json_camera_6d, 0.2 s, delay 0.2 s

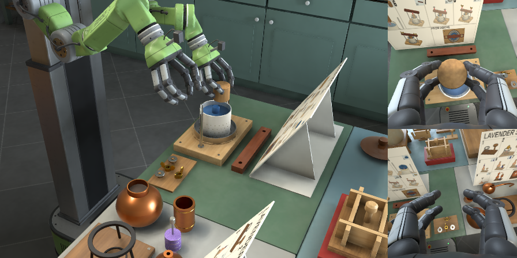R -20 -90 1084, 51 85 12, -59 46 -67, 42, tips 18 -29 147, 18 29 147, -18 29 146, -18 -29 147. L 88 -130 1398, 47 87 18, -59 45 -67, 38, tips 19 27 146, 18 -28 146, -18 -29 146, -18 29 146. Base. Camera 1676, 1 -83 -56
{"right": {"position": [-0.020, -0.090, 1.084], "rotation": [0.620, -0.270, -0.736, -0.592, 0.455, -0.666], "gripper": 0.042, "thumb": [0.018, -0.029, 0.147], "index": [0.018, 0.029, 0.147], "middle": [-0.018, 0.029, 0.146], "ring": [-0.018, -0.029, 0.147]}, "left": {"position": [0.088, -0.130, 1.398], "rotation": [0.659, -0.211, -0.722, -0.588, 0.454, -0.670], "gripper": 0.038, "thumb": [0.019, 0.027, 0.146], "index": [0.018, -0.028, 0.146], "middle": [-0.018, -0.029, 0.146], "ring": [-0.018, 0.029, 0.146]}, "base": [0.000, 0.000, 0.000]}

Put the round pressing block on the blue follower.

{"right": {"position": [-0.020, -0.090, 1.084], "rotation": [0.621, -0.270, -0.736, -0.591, 0.455, -0.666], "gripper": 0.042, "thumb": [0.018, -0.029, 0.147], "index": [0.018, 0.029, 0.147], "middle": [-0.018, 0.029, 0.146], "ring": [-0.018, -0.029, 0.147]}, "left": {"position": [0.071, -0.117, 1.409], "rotation": [0.661, -0.208, -0.721, -0.590, 0.451, -0.670], "gripper": 0.024, "thumb": [0.019, 0.014, 0.142], "index": [0.018, -0.008, 0.139], "middle": [-0.018, -0.008, 0.139], "ring": [-0.018, 0.008, 0.139]}, "base": [0.000, 0.000, 0.000]}
